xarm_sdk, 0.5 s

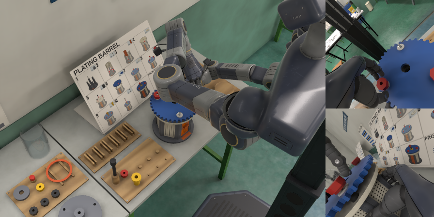R 456 -35 85, -39 91 -14, 92 39 0, 87, tips 15 -8 124, 21 94 126, 4 94 126, -13 94 122, -28 91 108. L 423 -55 182, 0 0 -100, 96 -29 0, 35, tips 15 -22 124, 24 -71 125, 6 -71 125, -10 -40 62, -21 -40 56. Base. Camera -102 819 1331, 37 -50 -78, -79 -61 2
right.set_servo_cartesian([456.3, -34.8, 85.0, -179.9, -81.9, 113.2])
right.set_gripper_position(767)
right.move_thumb(14.9, -7.7, 124.3)
right.move_index(20.6, 93.8, 125.8)
right.move_middle(4.1, 94.0, 126.2)
right.move_ring(-12.7, 93.8, 121.7)
right.move_little(-28.0, 91.5, 108.4)
left.set_servo_cartesian([422.8, -54.6, 182.5, -179.8, -0.2, 72.9])
left.set_gripper_position(306)
left.move_thumb(15.1, -21.9, 124.0)
left.move_index(24.0, -71.4, 125.4)
left.move_middle(5.8, -71.5, 125.1)
left.move_ring(-9.9, -40.2, 62.4)
left.move_little(-21.3, -39.6, 56.4)
base.move(0.0, 0.0, 0.0)

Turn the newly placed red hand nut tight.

right.set_servo_cartesian([456.3, -34.9, 85.0, -179.3, -81.9, 112.4])
right.set_gripper_position(635)
right.move_thumb(15.5, 20.6, 127.4)
right.move_index(19.8, 75.7, 126.4)
right.move_middle(4.1, 86.5, 125.0)
right.move_ring(-12.4, 89.7, 122.0)
right.move_little(-28.0, 91.8, 108.9)
left.set_servo_cartesian([422.5, -52.3, 182.1, -179.8, -0.2, 72.9])
left.set_gripper_position(310)
left.move_thumb(15.7, -22.3, 124.0)
left.move_index(24.1, -71.9, 125.4)
left.move_middle(5.8, -71.6, 125.1)
left.move_ring(-9.9, -40.2, 66.1)
left.move_little(-21.3, -39.6, 58.4)
base.move(-0.2, 0.2, 0.0)
